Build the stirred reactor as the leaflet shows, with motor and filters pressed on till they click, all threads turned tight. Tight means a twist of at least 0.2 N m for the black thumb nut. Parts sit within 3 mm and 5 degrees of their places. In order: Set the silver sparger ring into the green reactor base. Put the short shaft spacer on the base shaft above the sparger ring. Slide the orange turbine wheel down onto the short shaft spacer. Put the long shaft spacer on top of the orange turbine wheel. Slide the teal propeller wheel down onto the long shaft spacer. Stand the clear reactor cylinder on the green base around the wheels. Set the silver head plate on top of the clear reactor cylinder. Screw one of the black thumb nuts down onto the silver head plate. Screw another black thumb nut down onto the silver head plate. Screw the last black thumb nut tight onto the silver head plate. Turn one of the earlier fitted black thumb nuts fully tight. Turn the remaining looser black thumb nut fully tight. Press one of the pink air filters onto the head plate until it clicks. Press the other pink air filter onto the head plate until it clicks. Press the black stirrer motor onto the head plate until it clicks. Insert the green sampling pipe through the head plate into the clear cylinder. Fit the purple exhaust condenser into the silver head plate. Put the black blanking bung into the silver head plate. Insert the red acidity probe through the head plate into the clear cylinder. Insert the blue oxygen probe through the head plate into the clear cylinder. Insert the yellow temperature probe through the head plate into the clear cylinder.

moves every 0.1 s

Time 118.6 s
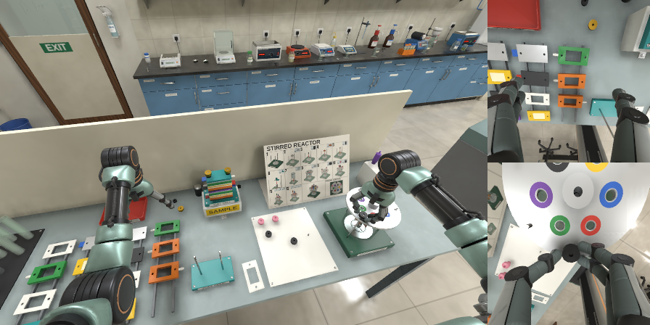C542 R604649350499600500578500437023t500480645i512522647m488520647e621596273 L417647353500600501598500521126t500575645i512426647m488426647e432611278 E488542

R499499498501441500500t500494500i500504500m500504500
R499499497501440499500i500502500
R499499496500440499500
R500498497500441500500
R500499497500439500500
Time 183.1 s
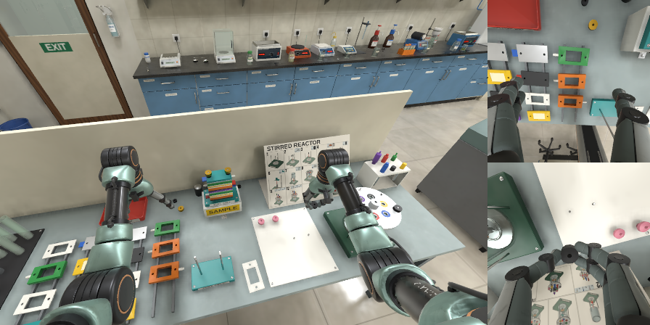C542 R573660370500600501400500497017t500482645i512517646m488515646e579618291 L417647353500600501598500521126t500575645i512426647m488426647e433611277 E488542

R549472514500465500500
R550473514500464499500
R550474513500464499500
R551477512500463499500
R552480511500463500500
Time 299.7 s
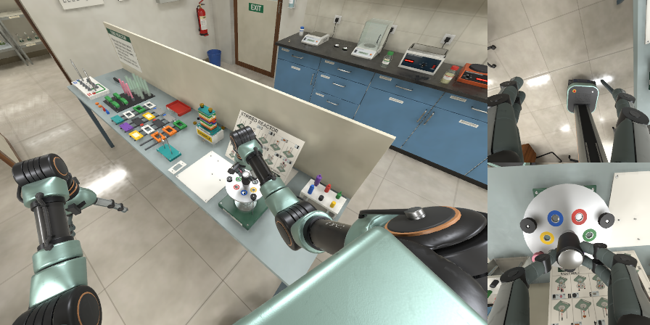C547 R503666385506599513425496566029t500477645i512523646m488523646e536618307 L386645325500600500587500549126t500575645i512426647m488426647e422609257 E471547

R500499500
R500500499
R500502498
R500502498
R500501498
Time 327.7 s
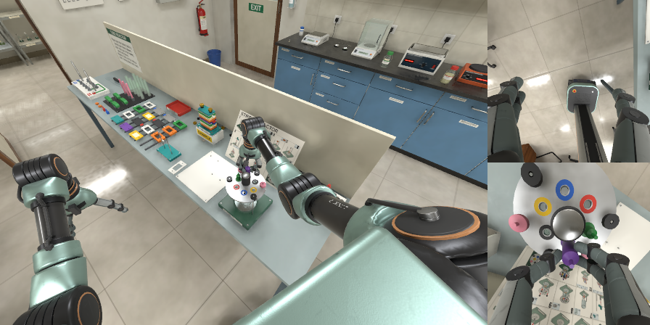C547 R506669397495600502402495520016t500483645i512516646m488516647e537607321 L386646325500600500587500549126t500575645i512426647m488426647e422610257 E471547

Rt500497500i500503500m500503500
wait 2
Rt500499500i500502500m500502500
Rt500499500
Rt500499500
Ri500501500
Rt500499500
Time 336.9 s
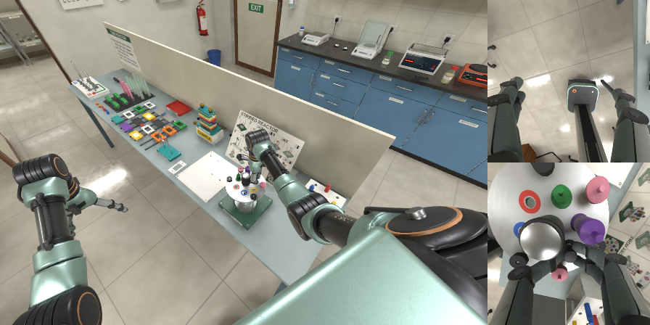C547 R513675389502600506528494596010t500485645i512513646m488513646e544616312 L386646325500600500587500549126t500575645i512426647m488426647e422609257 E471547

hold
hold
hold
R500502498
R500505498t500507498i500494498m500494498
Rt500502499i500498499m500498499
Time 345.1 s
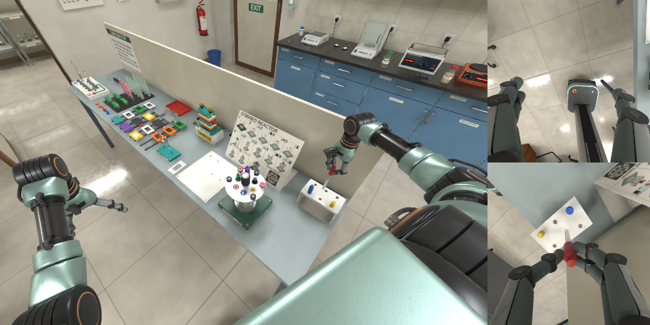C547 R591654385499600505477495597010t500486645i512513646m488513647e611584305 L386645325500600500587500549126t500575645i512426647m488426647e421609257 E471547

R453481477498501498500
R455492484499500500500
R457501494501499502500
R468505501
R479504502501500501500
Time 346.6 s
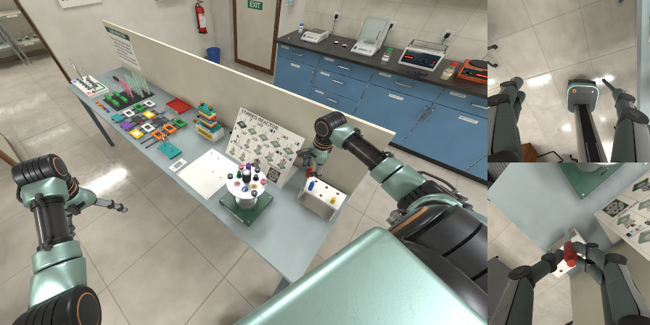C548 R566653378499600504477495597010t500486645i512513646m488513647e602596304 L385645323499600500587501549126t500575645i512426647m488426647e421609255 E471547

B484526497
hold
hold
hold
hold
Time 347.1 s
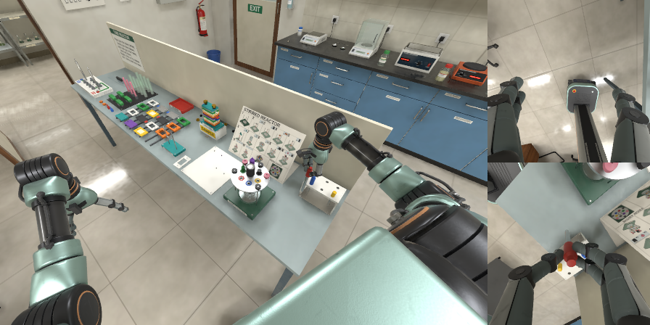C547 R567652381499600505477495597010t500486645i512513646m488513647e602597305 L386646326500600500587500549126t500575645i512426647m488426647e422609257 E471547

hold
hold
hold
hold
hold
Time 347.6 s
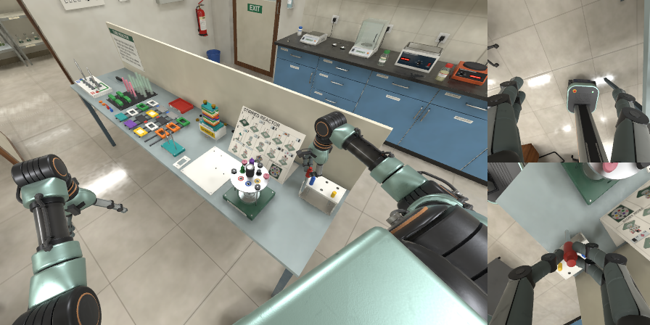C547 R567651380499600506477494597010t500486645i512513646m488513647e604596307 L386645325500600501587500549126t500575645i512426647m488426647e422610258 E471547

hold
R501500502
R496495499500499500500 L500499499
R488489497500497500500
R474486497500494500500
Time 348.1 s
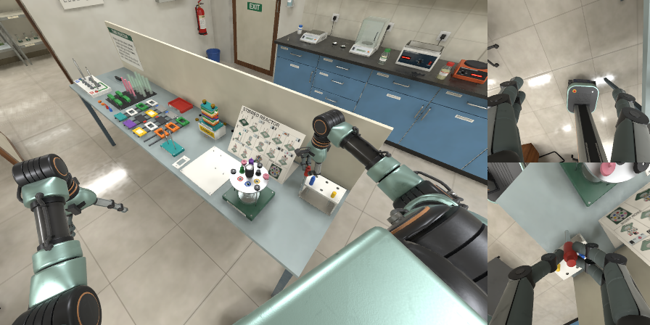C547 R564650380499600505474495597010t500486645i512513646m488513647e601597306 L385645325500600500587500549126t500575645i512426647m488426647e421609257 E471547

R460487500500491500500
R449489503500489500500
R445491506500488500500
R443492508501487500500
R444492509503488500500 L500499498
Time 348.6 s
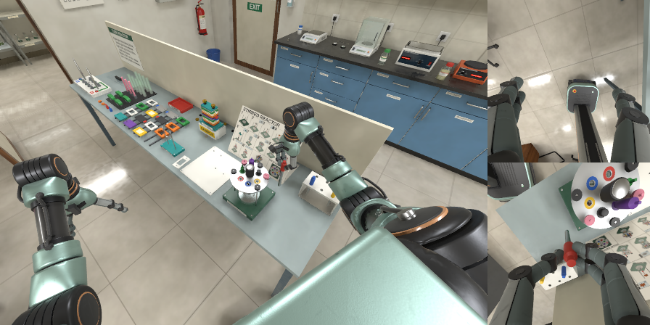C547 R537646383498600505455495589010t500486645i512513646m488513647e577611312 L386646325500600500587500549126t500575645i512426647m488426647e422609256 E471547

R444492509504488501500
R445492508503489502500
R444493507501489502500
R444495508500488502500
R449497514499488500500
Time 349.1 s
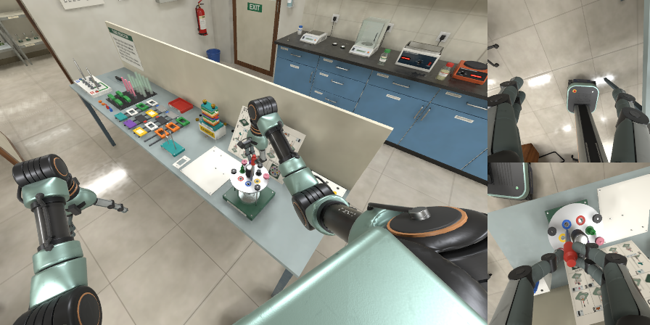C547 R509643389494600506438491578010t500486645i512513646m488513647e547613317 L386646325500600500587500549126t500575645i512426647m488426647e422610257 E471547

R459499519498490498500
R472503516499492498500
R486506509500495499500
R497505502
hold
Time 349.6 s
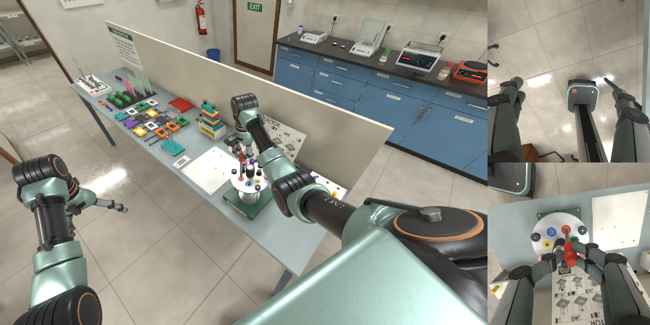C547 R499645395496600504430494571010t500486645i512513646m488513647e534605321 L386646325500600500587500549126t500575645i512426647m488426647e423610256 E471547

hold
hold
hold
R499501498501500499500
R498502496501500498500
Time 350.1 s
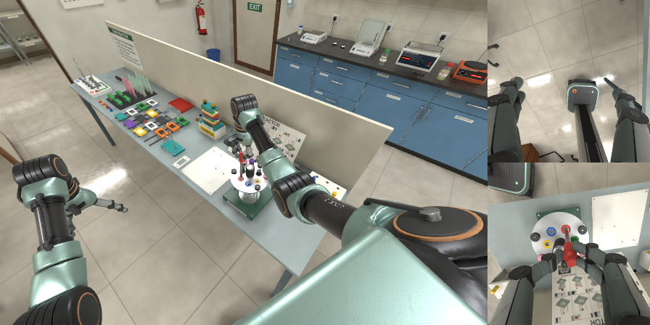C547 R498646395496600505430494571010t500486645i512513646m488513647e533606321 L386646325500600500587500549126t500575645i512426647m488426647e422610256 E471547

R498503495501500498500
R499503496
R500504498
R501504499
R501504499
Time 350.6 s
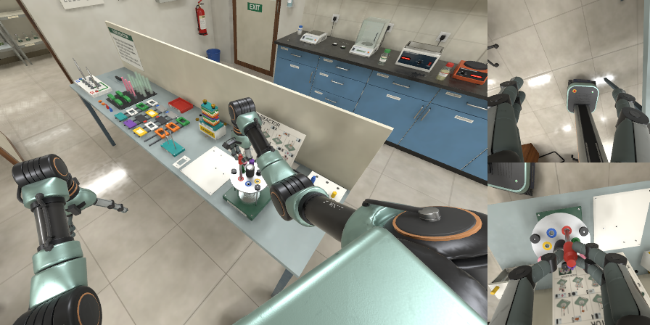C547 R498648394498600505430495571010t500486645i512513646m488513647e532607320 L386646325500600500587500549126t500575645i512426647m488426647e422610257 E471547

R501503498
R500502498
hold
R500499499
hold
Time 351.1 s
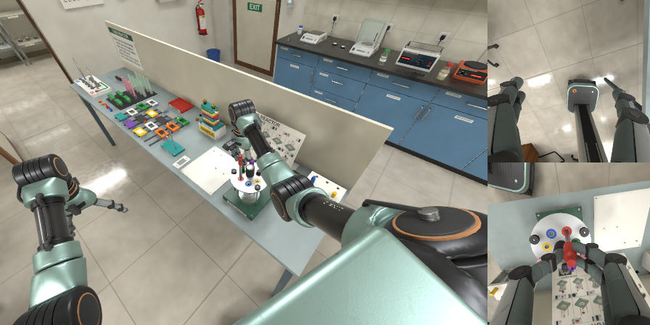C547 R498649394498600505430495571010t500486645i512513646m488513647e532607320 L386646325500600500587500549126t500575645i512426647m488426647e422610257 E471547

hold
hold
R501503498
R501509498
R501519498
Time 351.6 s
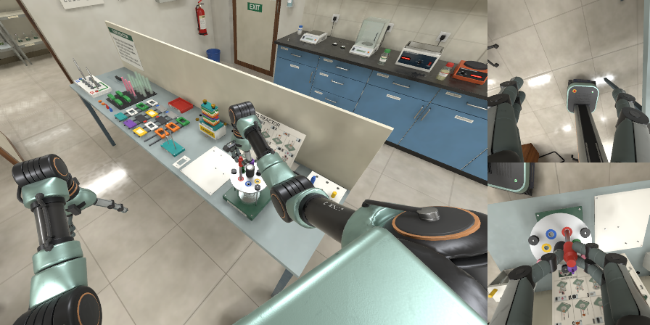C547 R498652394498600505430495571010t500486645i512513646m488513647e533607319 L386646325500600500587500549126t500575645i512426647m488426647e422610257 E471547

R500527499
R500532499
R501533498
R501531498
R501530498
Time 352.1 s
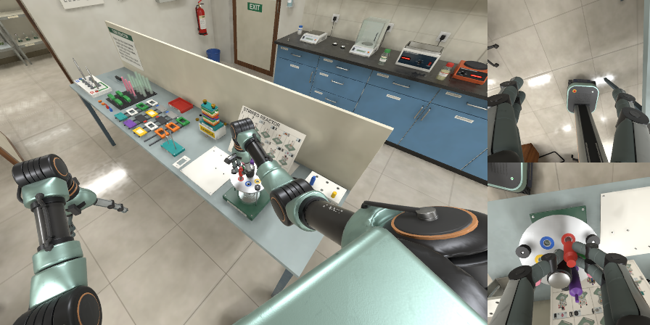C547 R498669394498600505430495571010t500486645i512513646m488513647e532609318 L386646325500600500587500549126t500575645i512426647m488426647e422610256 E471547

R500522499
R500514499t500508497i500494498m500494498
Rt500503499i500498499m500498499
R501501498t500499500i500501500m500501500
Rt500498500i500502500m500502500
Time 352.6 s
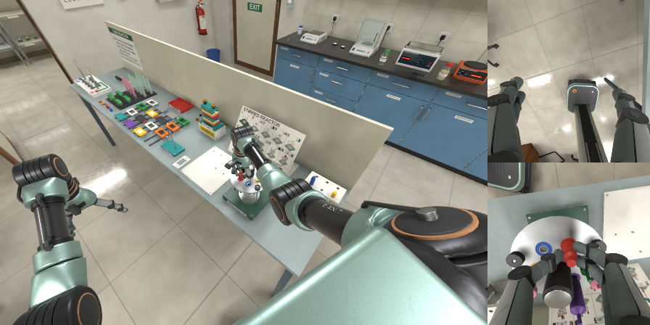C547 R498675394498600505430495571013t500484645i512514647m488514647e532609318 L386646325500600500587500549126t500575645i512426647m488426647e422610257 E471547

Rt500497500i500503500m500503500
Rt500497500i500503500m500503500
hold
Rt500499500
Ri500501500m500502500
Ri500501500
Rt500499500
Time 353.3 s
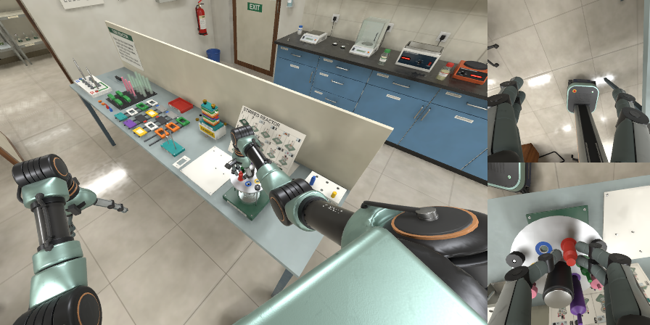C547 R498675394498600505430495571020t500481645i512518647m488518647e532609318 L386646325500600500587500549126t500575645i512426647m488426647e422610257 E471547

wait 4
R499499498
hold
hold
hold
R501491499
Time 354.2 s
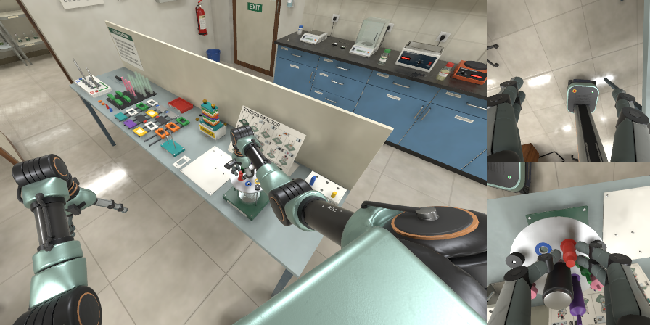C547 R498674394498600505430495571021t500480645i512518647m488519647e532609318 L386646325500600500587500549126t500575645i512426647m488426647e422610257 E471547

R501482498t500498500i500502500m500502500
R506470497500501500500
R513462496500502500500i500502500
R530465496500504500500
R546474495500505501500
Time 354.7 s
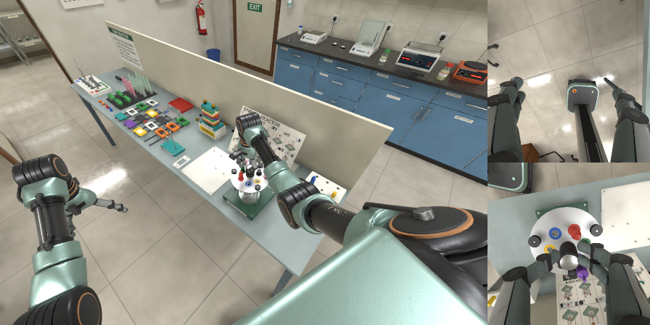C547 R506659393498600506433494574025t500478645i512520647m488520647e538611317 L386646325500600500587500549126t500575645i512426647m488426647e423610257 E471547

R557488496500506501500
R559500499499505500500
R560508501499505500500
R558512502499505500500
R558514502499505500500
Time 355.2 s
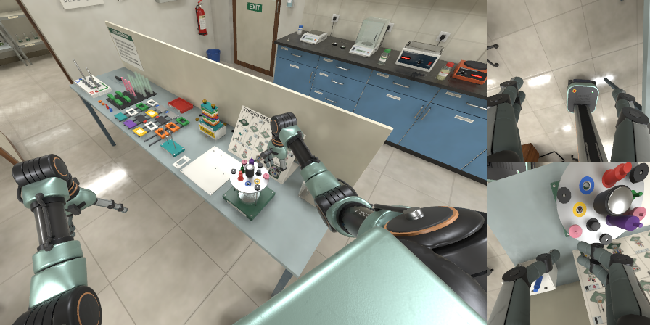C547 R536662393497600505440494580025t500478645i512520647m488520647e561613315 L386646325500600500587500549126t500575645i512426647m488426647e422610257 E471547

R558514503500505500500
R556514503500505500500
R558515502500505500500
R556515502500504500500
R556516502500504500500
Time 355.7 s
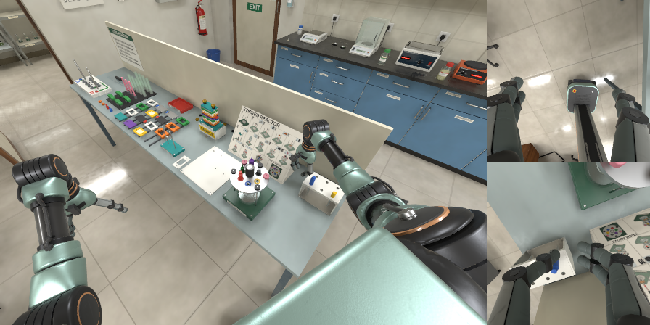C547 R565670395497600505447495585025t500478645i512520647m488520647e580607314 L386646325500600500587500549126t500575645i512426647m488426647e422610257 E471547

R551515502500504500500
R547515502500504500500
R533514501501503500500
R518511500
R507505499
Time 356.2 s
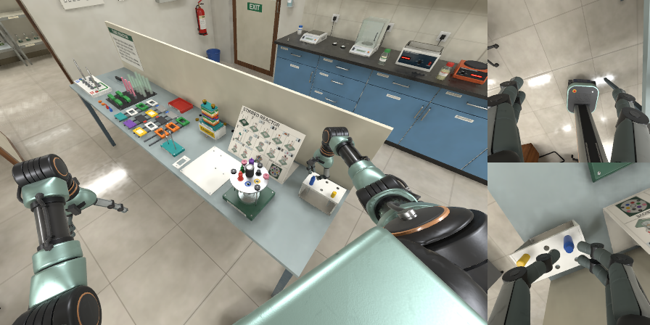C547 R583678397497600505451494587025t500478645i512520647m488520647e585603315 L386646325500600500587500549126t500575645i512426647m488426647e422610257 E471547

hold
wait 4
R499498498
hold
hold
hold
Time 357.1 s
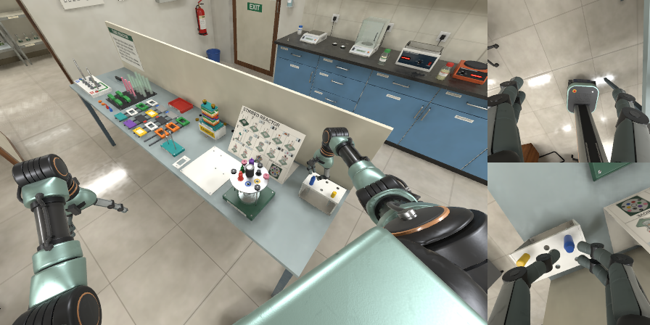C547 R583678397497600505451494587025t500478645i512520647m488520647e585603315 L386646325500600500587500549126t500575645i512426647m488426647e422610257 E471547

R500502498
R500508498
R499515499
R499519499
R499517498
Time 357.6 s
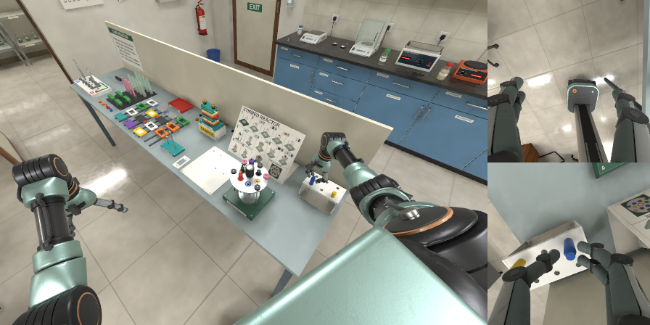C547 R583685397497600505451494587025t500478645i512520647m488520647e582604317 L386646325500600500587500549126t500575645i512426647m488426647e422610257 E471547

R500512498
hold
R500500498
hold
Rt500505500i500495500m500494500
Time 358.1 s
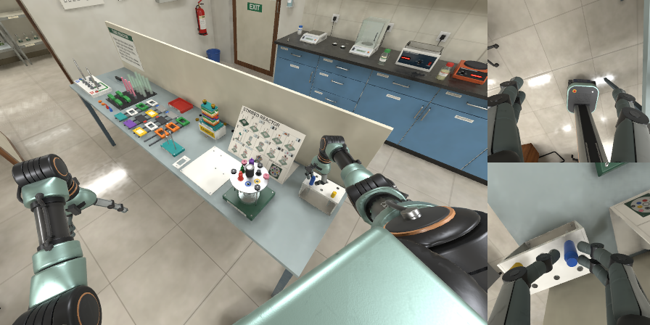C547 R583687397497600505451494587025t500478645i512520647m488520647e580604318 L386646325500600500587500549126t500575645i512426647m488426647e422610257 E471547

hold
Rt500505500i500495500m500494500
Rt500505500i500495500m500494500
Rt500505500i500495500m500495499
Rt500501500i500497500m500498499
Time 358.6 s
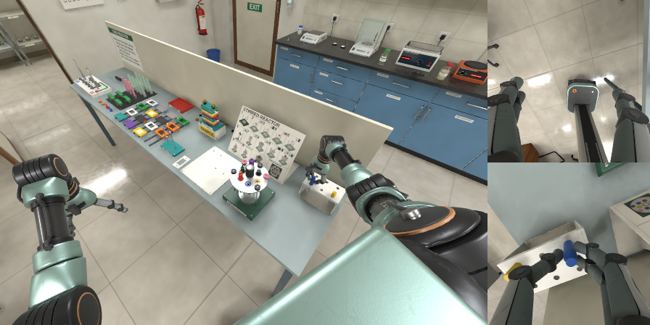C547 R583687397497600505451494587012t500484646i512514647m488514647e580604317 L386646325500600500587500549126t500575645i512426647m488426647e422610257 E471547

Rt500504498i500497498m500496498
Rt500508496i500494497m500493497
Rt500511495i500493497m500491497
hold
Rt500510496i500493497
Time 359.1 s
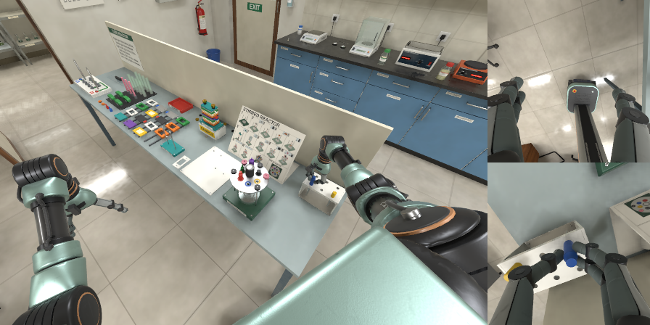C547 R583687397497600505451494587010t500486645i512513646m488513647e580604317 L386646325500600500587500549126t500575645i512426647m488426647e422610257 E471547

hold
hold
hold
R500491498
R500482498
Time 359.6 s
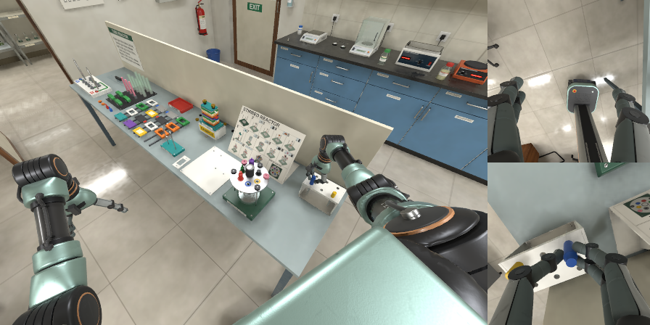C547 R583685397498600505451494587010t500485645i512513646m488513647e580604317 L386646325500600500587500549126t500575645i512426647m488426647e422610256 E471547

R500469499
R499459498
R500451498
R498452497
R488454497499494500500
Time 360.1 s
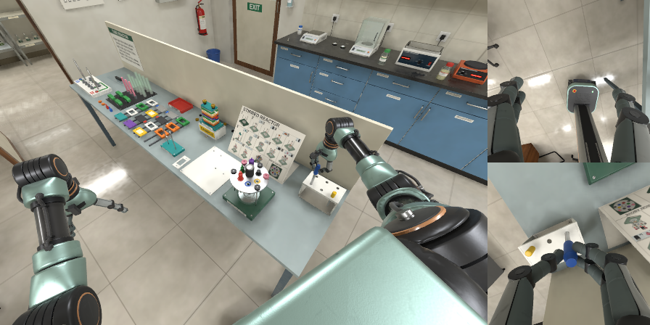C547 R583664397498600506451494587010t500485645i512513646m488513647e590600314 L386646325500600500587500549126t500575645i512426647m488426647e422610257 E471547

R476458495499488500500
R460467493500480501500
R451476490500475500500
R445481487500472500500
R444482485499471501500
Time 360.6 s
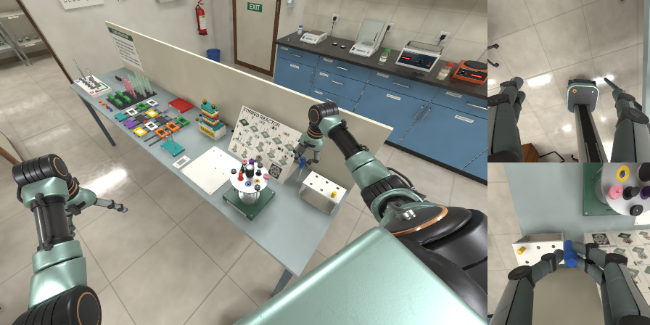C547 R560650392496600504420494560010t500485645i512513646m488513647e588602314 L386646325500600500587500549126t500575645i512426647m488426647e422609257 E471547

R445482483499472502500
R445482482498473502500
R445486485500473502500
R442490490501472503500
R441496498503472503500
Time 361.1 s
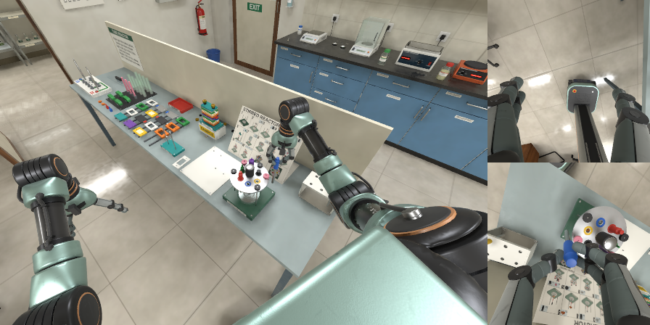C547 R531644386491600500402491515010t500485645i512513646m488513647e570610316 L386646325500600500587500549126t500575645i512426647m488426647e422610257 E471547

R441498503503471502500
R444498503502471499500
R450496500501472497500
R465499498500479496500
R480503497500487497500
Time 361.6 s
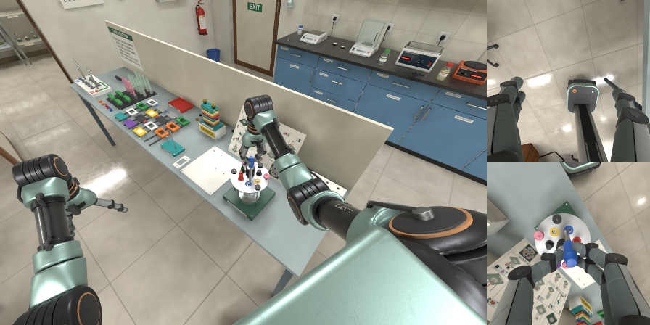C547 R508644387494600498405494470010t500485645i512513646m488513647e544610319 L386646325500600500587500549126t500575645i512426647m488426647e423610256 E471547

R493503497500494499500
hold
R502499499
hold
hold
